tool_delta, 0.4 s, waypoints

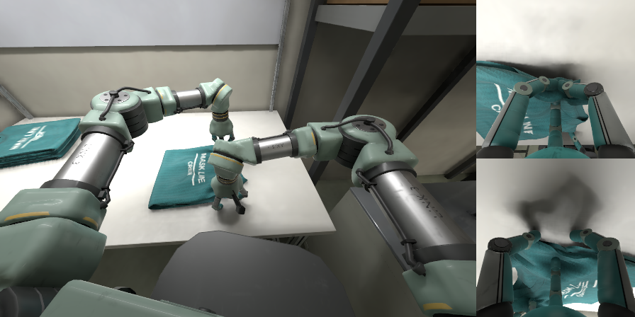R -40 485 302, -7 98 17, -99 -9 6, 55, tips 0 -35 146, 30 16 146, -32 18 147. L -65 450 523, 0 100 0, 85 0 53, 2, tips 0 9 142, 7 2 141, -10 -6 142. Base. Camera 503, 0 70 72, 100 0 0

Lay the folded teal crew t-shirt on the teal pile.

R494502505500500500445t500532487i463480481m537478482 L501500501500500500519t500479486i473509478m529516477 B500500500
